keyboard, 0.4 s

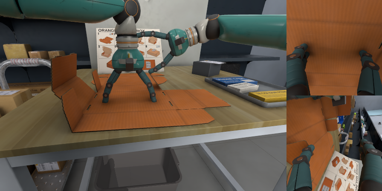R 15 41 512, -92 38 13, -37 -93 4, 120, tips 0 -63 150, 12 74 147, -12 74 147. L -43 160 382, 0 100 2, -99 0 -10, 126, tips 0 76 145, 12 -75 146, -12 -75 146. Base. Head -6 22. Camera 176, 0 37 93, 100 0 0

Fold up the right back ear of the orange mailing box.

R> a11 f25 s3 i1 j7 z6 thumb 0 -7 -4 L> x8 thumb 0 -1 1 index 0 1 0 middle 0 1 1 B 0 0 -0.1
